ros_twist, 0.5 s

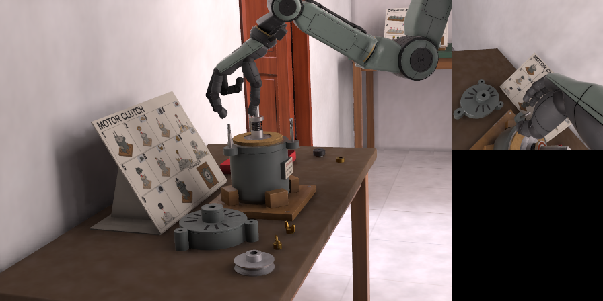R 457 423 264, -1 -1 -100, 83 56 -1, 48, tips 20 23 149, 31 90 150, 8 90 150, -13 49 80. Camera -480 1599 539, 62 -75 -24, -78 -63 -7

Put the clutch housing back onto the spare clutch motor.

twist: {linear: {x: -0.032, y: 0.171, z: -0.153}, angular: {x: 0.00, y: 0.00, z: 0.00}}
gripper: {position: 0.055}
thumb: {thumb_x: 0.000, thumb_y: -0.008, thumb_z: 0.000}
index: {index_x: 0.000, index_y: 0.006, index_z: 0.000}
middle: {middle_x: 0.000, middle_y: 0.008, middle_z: 0.000}
ring: {ring_x: 0.000, ring_y: 0.000, ring_z: 0.000}
